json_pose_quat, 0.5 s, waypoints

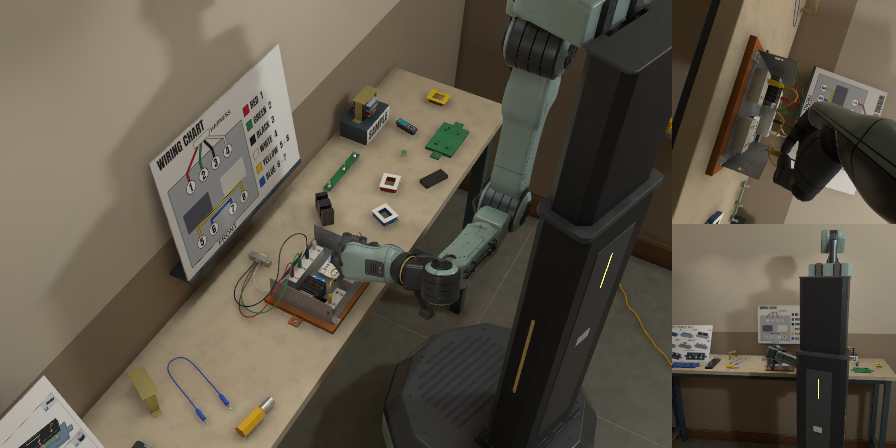R 217 335 98, 78 -50 -38, 55 83 4, 0, tips 22 44 129, 25 65 131, 8 53 80, -13 51 70. Base. Camera -658 1197 1472, 50 -47 -73, -68 -74 0
{"arm": {"position": [0.217, 0.335, 0.098], "rotation": [0.537, 0.250, 0.793, -0.144], "gripper": 0.000, "thumb": [0.022, 0.044, 0.129], "index": [0.025, 0.065, 0.131], "middle": [0.008, 0.053, 0.080], "ring": [-0.013, 0.051, 0.070]}, "base": [0.000, 0.000, 0.000]}

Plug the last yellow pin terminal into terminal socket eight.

{"arm": {"position": [0.217, 0.335, 0.073], "rotation": [0.539, 0.247, 0.792, -0.149], "thumb": [0.023, 0.048, 0.127], "index": [0.026, 0.063, 0.130], "middle": [0.008, 0.053, 0.079], "ring": [-0.013, 0.050, 0.071]}, "base": [0.000, 0.000, -0.001]}
